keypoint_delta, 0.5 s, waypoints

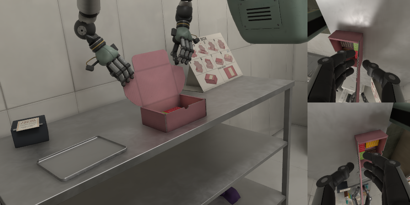R 94 203 1272, -19 88 -44, 60 -24 -76, 20, tips 0 -19 145, 23 18 147, 0 18 147, -23 18 147. L -136 225 1087, 50 87 5, -53 25 81, 16, tips 0 17 144, 23 -16 146, 0 -17 146, -23 -17 146. Base. Camera 1214, -3 29 96, 99 10 0

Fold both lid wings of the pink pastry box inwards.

R492533484511497489492505513t500507501i500491500m500491500r500490500 L509513500507496489491504513t500493500i500509501m500509500r500509500 B500500500
